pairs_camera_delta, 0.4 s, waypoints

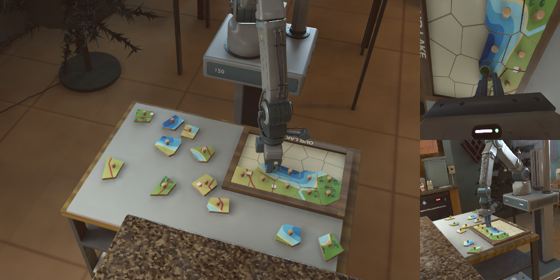R 175 79 1361, 1 69 72, 0 72 -69, 11. Base. Camera 1864, 0 -69 -72

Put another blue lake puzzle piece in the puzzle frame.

position x=-1 y=+0 z=+0 grip=+19 | base forward=+0 left=+0 turn_left=+0.0
